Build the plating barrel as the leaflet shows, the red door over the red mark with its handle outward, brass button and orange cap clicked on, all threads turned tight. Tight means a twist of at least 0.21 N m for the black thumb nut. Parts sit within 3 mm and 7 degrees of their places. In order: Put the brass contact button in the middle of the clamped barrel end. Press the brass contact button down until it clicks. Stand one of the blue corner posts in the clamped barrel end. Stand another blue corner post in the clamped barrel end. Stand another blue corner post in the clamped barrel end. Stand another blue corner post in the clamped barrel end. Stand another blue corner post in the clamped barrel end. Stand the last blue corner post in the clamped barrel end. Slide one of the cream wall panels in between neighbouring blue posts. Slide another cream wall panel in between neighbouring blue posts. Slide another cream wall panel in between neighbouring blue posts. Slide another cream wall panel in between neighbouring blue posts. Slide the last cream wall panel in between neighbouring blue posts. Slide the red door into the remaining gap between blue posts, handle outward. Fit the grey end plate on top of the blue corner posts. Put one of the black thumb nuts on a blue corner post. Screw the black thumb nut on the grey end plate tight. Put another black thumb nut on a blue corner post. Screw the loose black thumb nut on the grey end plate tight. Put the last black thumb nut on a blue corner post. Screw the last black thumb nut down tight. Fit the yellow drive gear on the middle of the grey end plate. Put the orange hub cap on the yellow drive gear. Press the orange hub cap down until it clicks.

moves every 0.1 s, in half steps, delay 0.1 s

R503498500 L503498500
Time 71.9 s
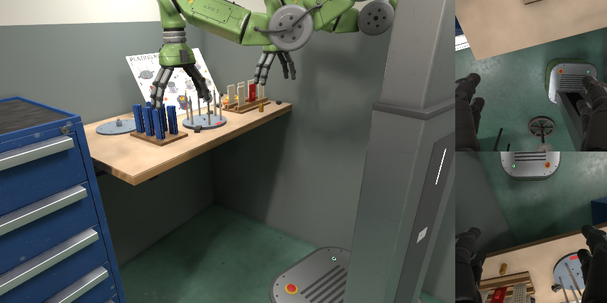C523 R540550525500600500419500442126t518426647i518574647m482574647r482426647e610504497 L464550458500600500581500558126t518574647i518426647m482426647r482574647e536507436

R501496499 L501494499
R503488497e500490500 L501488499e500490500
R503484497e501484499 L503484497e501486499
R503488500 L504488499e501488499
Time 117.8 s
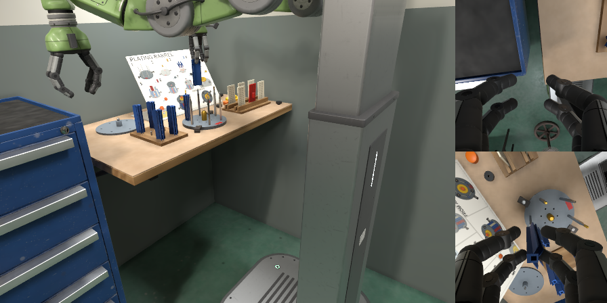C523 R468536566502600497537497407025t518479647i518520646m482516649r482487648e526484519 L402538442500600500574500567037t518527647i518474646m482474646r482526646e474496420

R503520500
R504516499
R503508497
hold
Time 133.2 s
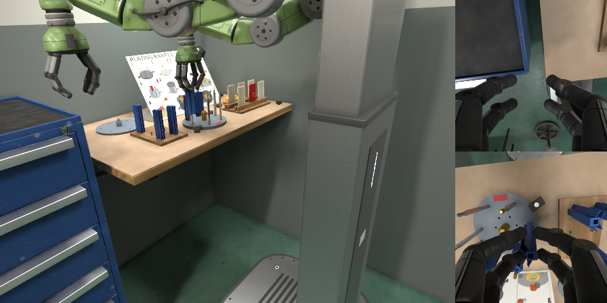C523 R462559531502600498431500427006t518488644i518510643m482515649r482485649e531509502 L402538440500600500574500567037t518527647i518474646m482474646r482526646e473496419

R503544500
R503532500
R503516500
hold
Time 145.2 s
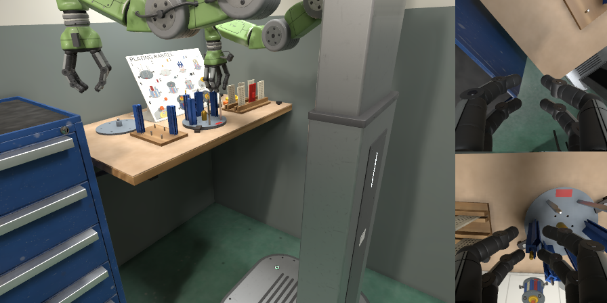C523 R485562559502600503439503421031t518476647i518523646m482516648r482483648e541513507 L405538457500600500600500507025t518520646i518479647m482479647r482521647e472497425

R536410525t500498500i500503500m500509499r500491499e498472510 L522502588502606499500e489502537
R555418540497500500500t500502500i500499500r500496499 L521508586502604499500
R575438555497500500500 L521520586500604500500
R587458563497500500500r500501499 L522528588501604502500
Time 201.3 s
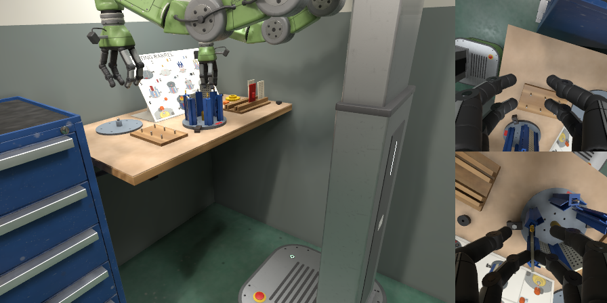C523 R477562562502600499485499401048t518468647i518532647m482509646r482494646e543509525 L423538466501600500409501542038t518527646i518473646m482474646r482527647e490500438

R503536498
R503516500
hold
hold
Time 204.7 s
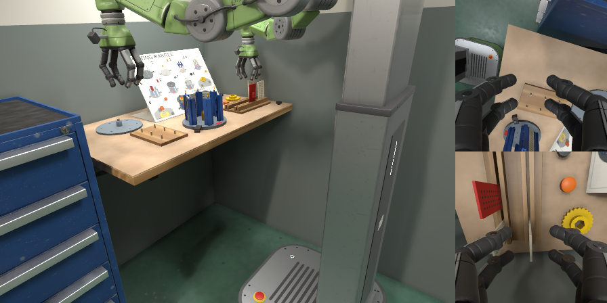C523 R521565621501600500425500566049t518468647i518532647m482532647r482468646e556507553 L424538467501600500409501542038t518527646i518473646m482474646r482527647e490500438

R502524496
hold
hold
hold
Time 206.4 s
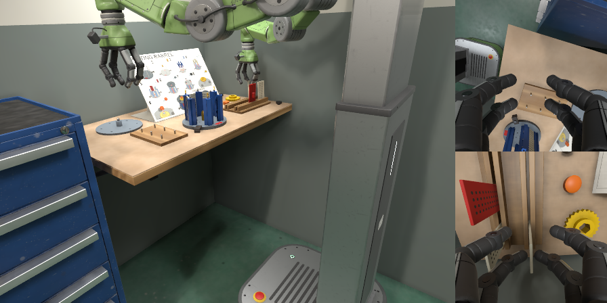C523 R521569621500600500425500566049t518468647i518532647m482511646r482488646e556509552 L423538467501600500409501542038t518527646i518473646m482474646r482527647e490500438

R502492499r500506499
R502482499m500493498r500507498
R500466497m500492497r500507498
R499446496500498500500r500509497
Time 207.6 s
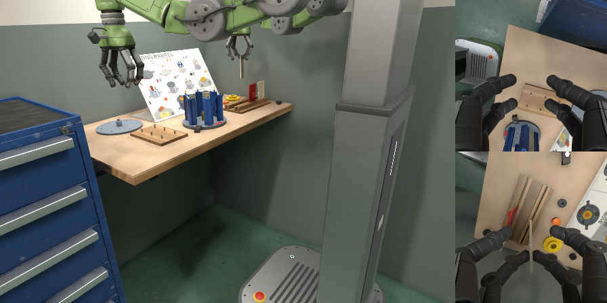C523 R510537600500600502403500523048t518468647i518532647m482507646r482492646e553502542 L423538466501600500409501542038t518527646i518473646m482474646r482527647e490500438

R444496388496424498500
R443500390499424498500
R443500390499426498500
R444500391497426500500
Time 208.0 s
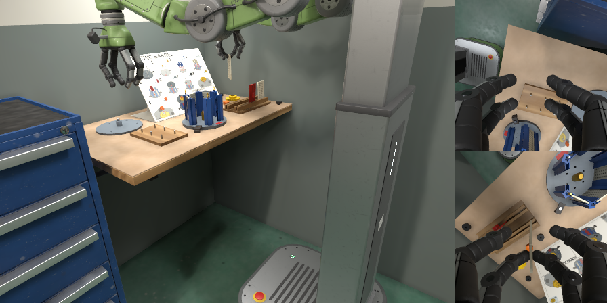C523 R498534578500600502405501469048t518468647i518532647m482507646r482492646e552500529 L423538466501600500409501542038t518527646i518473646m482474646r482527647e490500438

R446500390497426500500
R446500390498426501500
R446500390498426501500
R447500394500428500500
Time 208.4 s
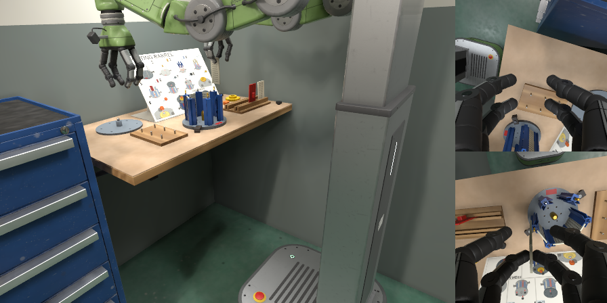C523 R486535555500600501434501425048t518468647i518532647m482507646r482492646e549499520 L423538466501600500409501542038t518527646i518473646m482474646r482527647e490500438

R452500405500436500500
R461500422498446501500
R473506447498462501500
R487514467497476500500
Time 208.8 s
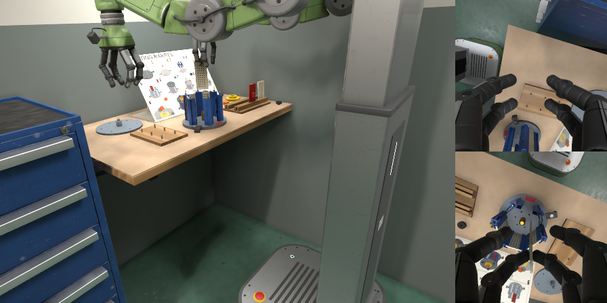C523 R475535535500600501475501403048t518468647i518532647m482507646r482492646e545498513 L423538466501600500409501542038t518527646i518473646m482474646r482527647e490500438

R496522485
R502526496
R503516500500500503500
Re512458498
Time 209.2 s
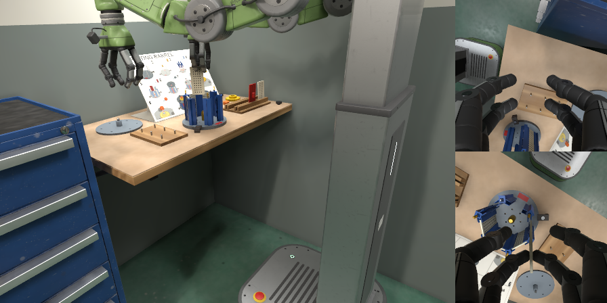C523 R473539531501600500485500401048t518468647i518532647m482507646r482492646e544500512 L423538466501600500409501542038t518527646i518473646m482474646r482527647e490500438

R503500500
hold
R504500502
R504502505500502500500
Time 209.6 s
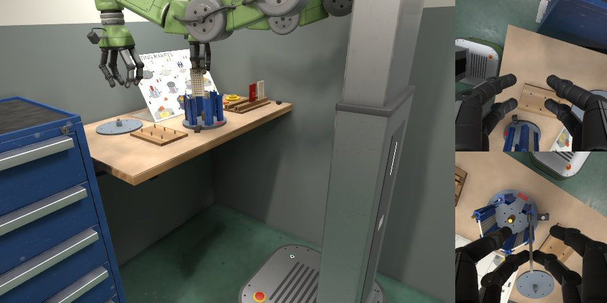C523 R473540531499600500486500401048t518468647i518532647m482507646r482492646e545501512 L423538466501600500409501542038t518527646i518473646m482474646r482527647e490500438

R505508506
R504512505500502500500
R504514502
R503514500
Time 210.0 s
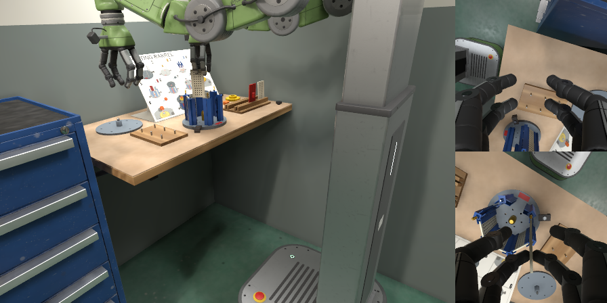C523 R473542532500600500484500401048t518468647i518532647m482507646r482492646e545502512 L423538466501600500409501542038t518527646i518473646m482474646r482527647e490500438

R503514500
R503508500
hold
hold
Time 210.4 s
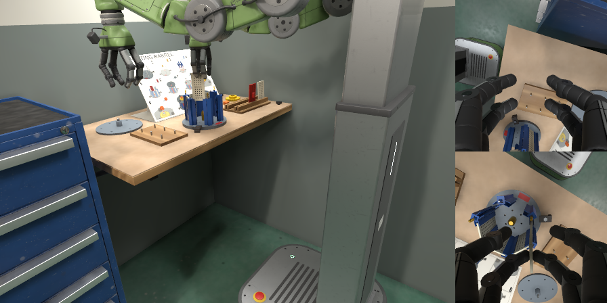C523 R473545532500600500484500401048t518468647i518532647m482507646r482492646e545504512 L423538466501600500409501542038t518527646i518473646m482474646r482527647e490500438

hold
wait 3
R503520500
R503544500
R504564502
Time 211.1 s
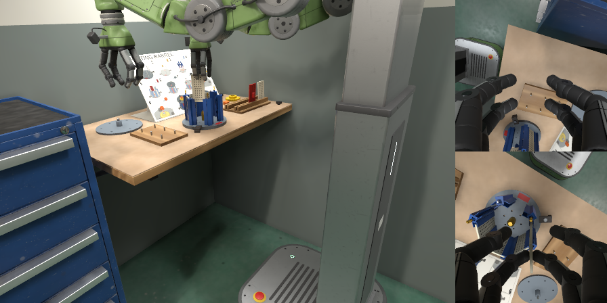C523 R473548532500600500484500401048t518468647i518532647m482507646r482492646e545505512 L423538466501600500409501542038t518527646i518473646m482474646r482527647e490500438

R503570500
R504572499
R503568500
R504554499
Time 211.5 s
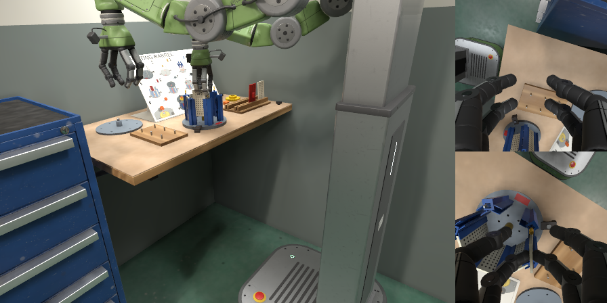C523 R473562532500600500484500401048t518468647i518532647m482507646r482492646e547511512 L423538466501600500409501542038t518527646i518473646m482474646r482527647e490500438

R503536500
R503516500
R503504500
hold
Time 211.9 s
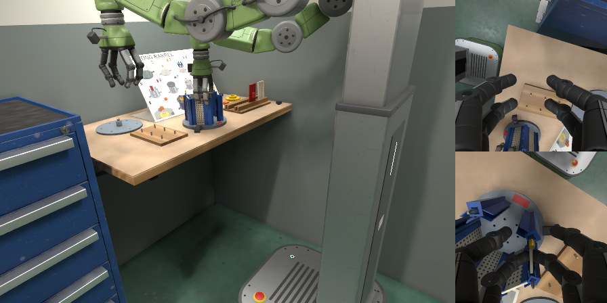C523 R473569532500600500484500401048t518468647i518532647m482507646r482492646e548515512 L423538466501600500409501542038t518527646i518473646m482474646r482527647e490500438

hold
Rm500498499r500502499
R503498500m500499500r500501500
R503492500t500499500i500501500m500501500r500499500
R503482500t500498500i500502500m500501500r500499500
R504460502500502500500t500497500i500503500m500502500r500498500
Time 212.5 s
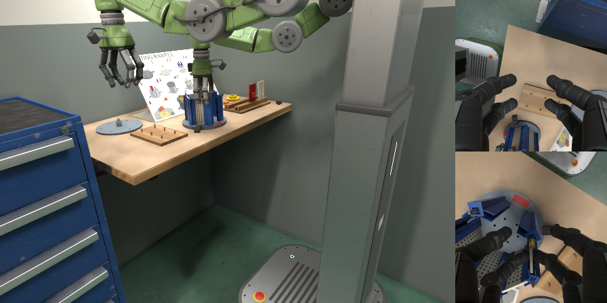C523 R473568532500600500484500401049t518468647i518532647m482509646r482490647e548514512 L423538466501600500409501542038t518527646i518473646m482474646r482527647e490500438

R508442507500506500500t500496500i500504500m500503500r500497500
R519446523500518500500t500495500i500505500m500511500r500489500
R536464543500532500500t500497500i500503500m500516500r500484500
R554480567500552500500t500501500i500500499m500520500r500481500
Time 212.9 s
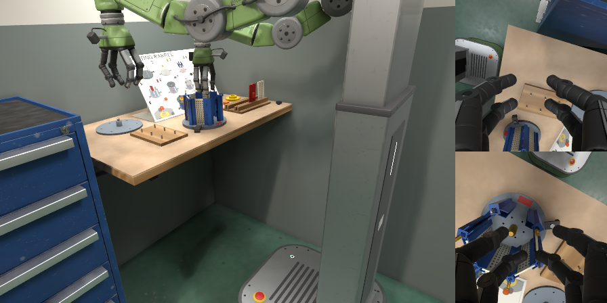C523 R476558535499600500476500403058t518463647i518537647m482515646r482485646e548512512 L423538466501600500409501542038t518527646i518473646m482474646r482527647e490500438

R567492587499566498500t500503500i500497500
R576498598499574498500t500504500i500496500
R578500601500578500500t500504500i500496500
R578500601502580499500i500497500
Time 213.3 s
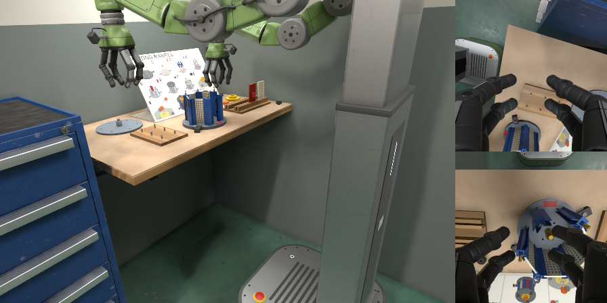C523 R489557553499600500434499425053t518466647i518534647m482531646r482469647e554513517 L423538466501600500409501542038t518527646i518473646m482474646r482527647e490500438

R578500601502580499500
R578500601502578499500
R578502601502578499500
R577504600500578497500
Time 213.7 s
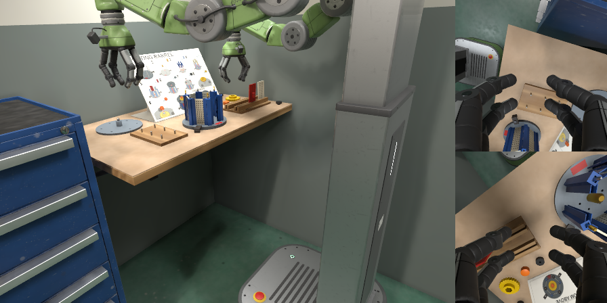C523 R505557575499600500404499473049t518468647i518532646m482532646r482468647e559515522 L423538466501600500409501542038t518527646i518473646m482474646r482527647e490500438

R575504601500578500500
R577504603502578499500
R577504600502578499500
R572504591502572499500
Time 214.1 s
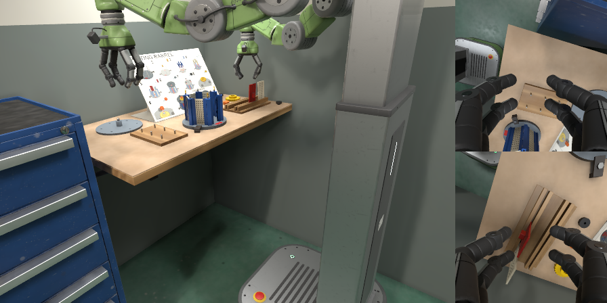C523 R521558596500600499404500529049t518468647i518532646m482532646r482468647e562515532 L423538466501600500409501542038t518527646i518473646m482474646r482527647e490500438

R561502577503562500500
R544502555502544499500
R529500533502526499500
R514498514503512500500
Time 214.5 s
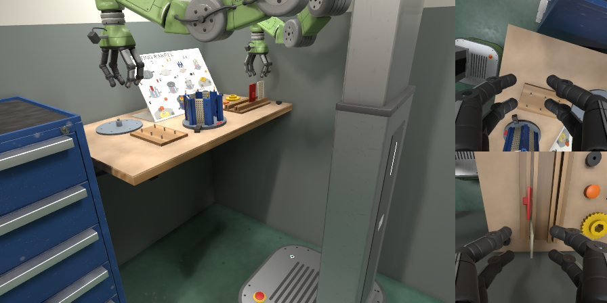C523 R532559611500600499423501564049t518468647i518532646m482532646r482468647e564514542 L424538467501600500409501542038t518527646i518473646m482474646r482527647e490500438

hold
hold
hold
hold
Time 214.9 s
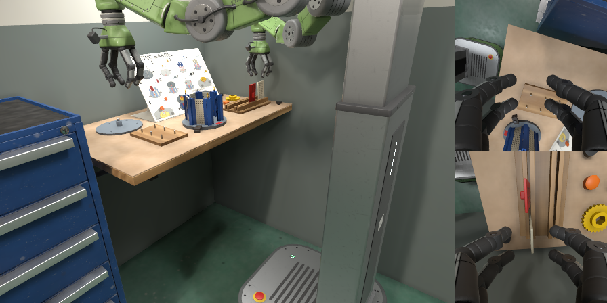C523 R533559612500600500425500566049t518468647i518532646m482532646r482468647e564514543 L424538466501600500409501542038t518527646i518473646m482474646r482527647e490500438

hold
R499498498
hold
hold
R500498497
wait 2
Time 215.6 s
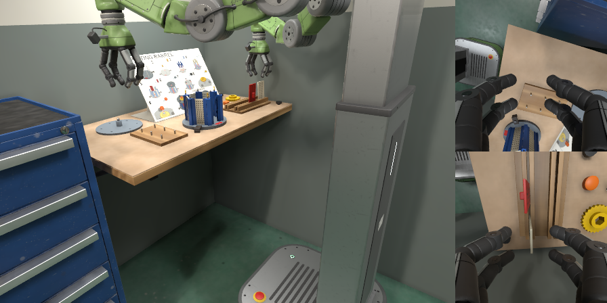C523 R533559612500600500425500566049t518468647i518532646m482532646r482468647e564513543 L423538466501600500409501542038t518527646i518473646m482474646r482527647e490500438

R500512497
R499528496
R499534496499500498500
R500534497
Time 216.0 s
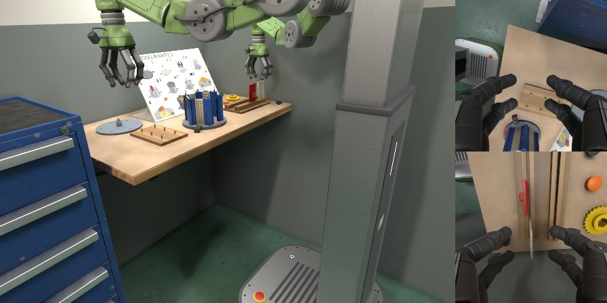C523 R532563611500600500425500566049t518468647i518532646m482532646r482468647e564514542 L424538466501600500409501542038t518527646i518473646m482474646r482527647e490500438

R500532497
R500526497
R500514497501500502500
hold
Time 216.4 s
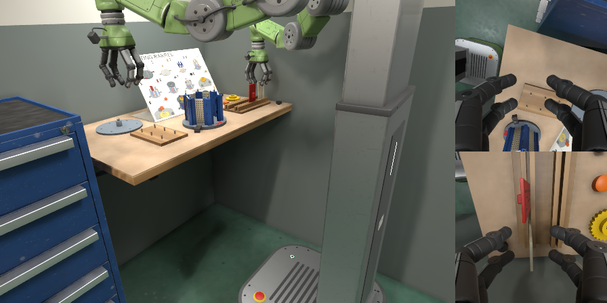C523 R532569611501600500425501566049t518468647i518532646m482532646r482468647e564516542 L423538467501600500409501542038t518527646i518473646m482474646r482527647e490500438

hold
hold
R502498499m500496502r500504502
Rr500505501
Rm500495501r500506501
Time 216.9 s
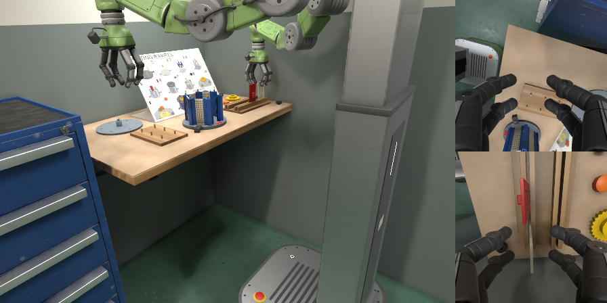C523 R532569611500600500425500566049t518468647i518532646m482532647r482468647e564516542 L424538466501600500409501542038t518527646i518473646m482474646r482527647e490500438

Rm500493500r500507500
Rm500492499r500507499
Rm500492499r500508499
Rm500492499r500508499
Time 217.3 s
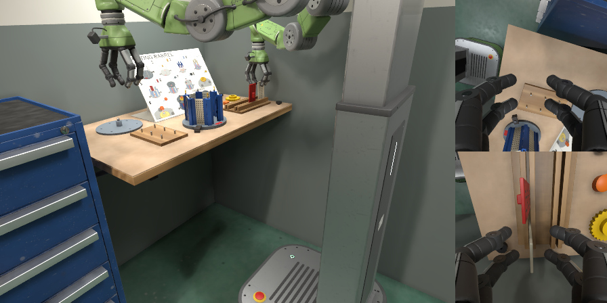C523 R532569611500600500425500566049t518468647i518532646m482525648r482476648e564516542 L423538467501600500409501542038t518527646i518473646m482474646r482527647e490500438

Rm500493499r500507499
Rm500493499r500507499
Rm500493499r500507499
Rm500493499r500507499
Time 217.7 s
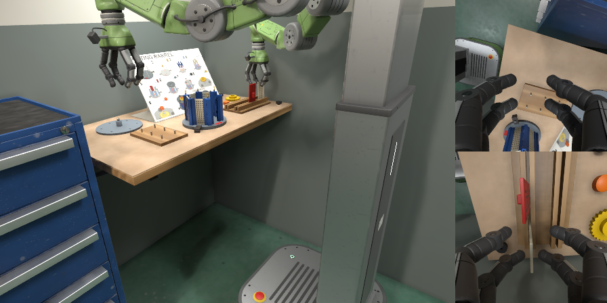C523 R532569611500600500425500566049t518468647i518532646m482516647r482484646e564516542 L424538467501600500409501542038t518527646i518473646m482474646r482527647e490500438

Rm500493499r500507499
Rm500493498r500507498
R502492499m500494499
R502482499m500493498r500507498
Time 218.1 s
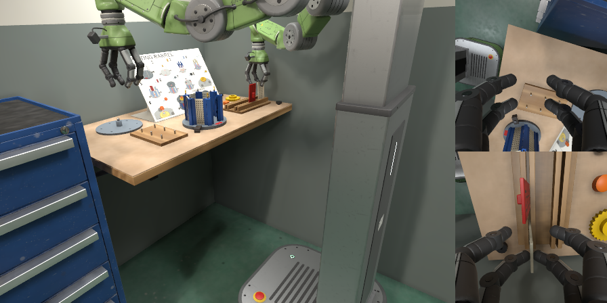C523 R532569611500600500425500566049t518468647i518532646m482509646r482491645e564516542 L423538467501600500409501542038t518527646i518473646m482474646r482527647e490500438

R502466499m500492498r500508498
R500450497m500491496r500508497
R500426497m500490496r500510496
R498410494500498500500
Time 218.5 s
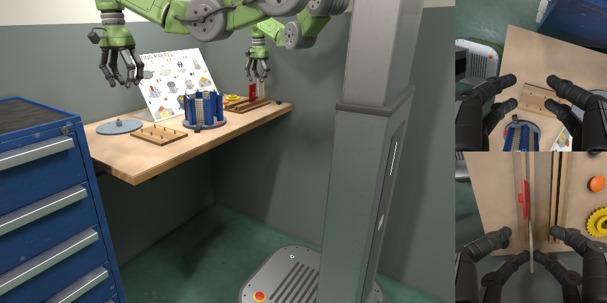C523 R532563611500600500425500566049t518468647i518532646m482508646r482492646e564515542 L423538467501600500409501542038t518527646i518473646m482474646r482527647e490500438

R488400482500492500500
R475402466499484498500
R460416443499472498500
R445436421497462500500
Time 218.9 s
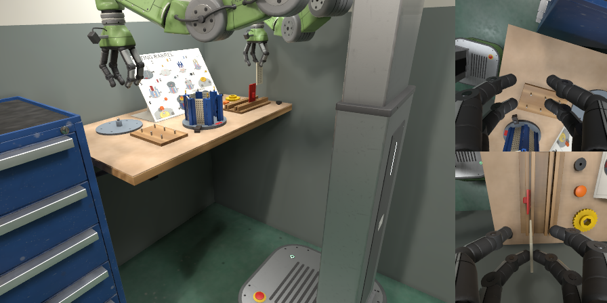C523 R530544608500600501422500562049t518468647i518532646m482508646r482492646e562508542 L424538467501600500409501542038t518527646i518473646m482474646r482527647e490500438

R437462407497454500500
R432482401499450498500
R429496398499450498500
R430500400498450501500
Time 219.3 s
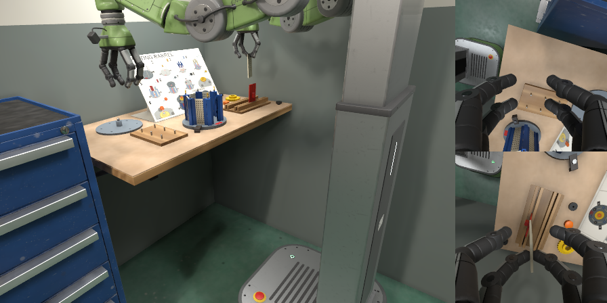C523 R517535591501600501407500536049t518468647i518532646m482508646r482492646e560500533 L423538466501600500409501542038t518527646i518473646m482474646r482527647e490500438

R432500401498450501500
R432500401498450501500
R430500400497452500500
R433500403497452500500
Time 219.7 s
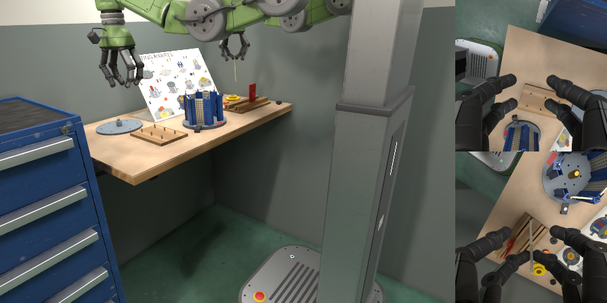C523 R502535570501600501400501501049t518468647i518532646m482508646r482492646e557500523 L423538466501600500409501542038t518527646i518473646m482474646r482527647e490500438

R439498413498456501500
R450498427498464501500
R467504452498476501500
R482510471500486500500
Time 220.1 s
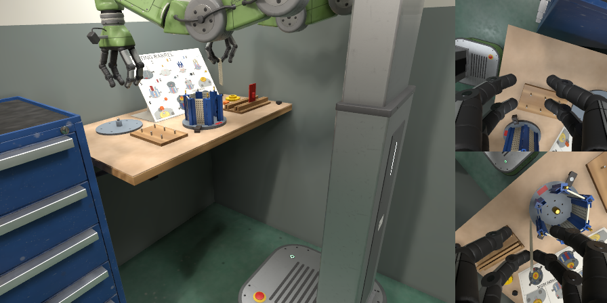C523 R489535552501600501405501470049t518468647i518532646m482508646r482492646e553500518 L423538466501600500409501542038t518527646i518473646m482474646r482527647e490500438

R494518487
R499520496498498501500
R503514500
hold
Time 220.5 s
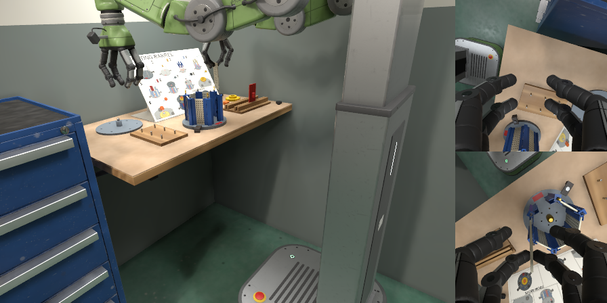C523 R486539548501600500407501464049t518468647i518532646m482508646r482492646e551502517 L423538466501600500409501542038t518527646i518473646m482474646r482527647e490500438

Re514460492
R503500500
hold
hold
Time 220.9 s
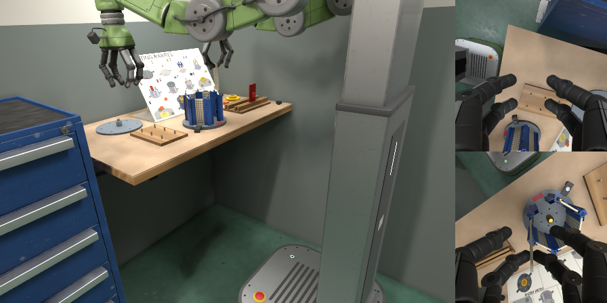C523 R486539548501600500407501464049t518468647i518532646m482508646r482492646e552503517 L423538466501600500409501542038t518527646i518473646m482474646r482527647e490500438

hold
Re514456492
R504498499
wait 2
R503500500
hold
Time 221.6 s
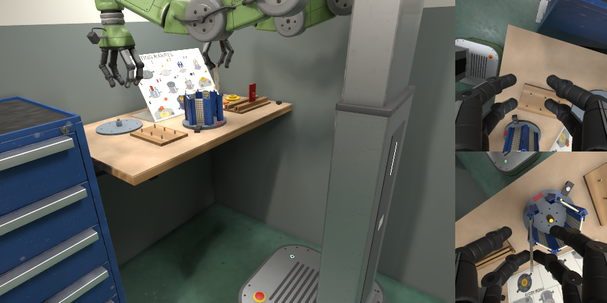C523 R487539548501600500407501464049t518468647i518532646m482508646r482492646e552503517 L423538466501600500409501542038t518527646i518473646m482474646r482527647e490500438

hold
R501504502500502503500
R501510502501504504500
R501514502
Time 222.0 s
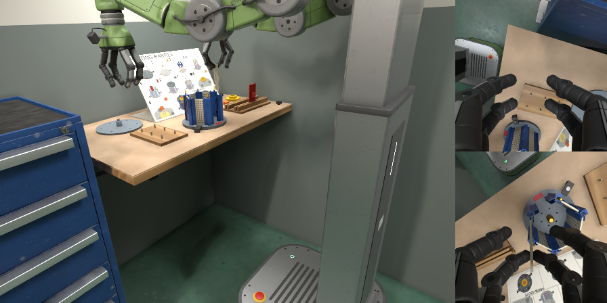C523 R487540549500600500407500464049t518468647i518532646m482508646r482492646e552504517 L423538466501600500409501542038t518527646i518473646m482474646r482527647e490500438

R500514500e501506502
R502514499498500501500e501502502
R503514500e503504500
R504510499e501504502
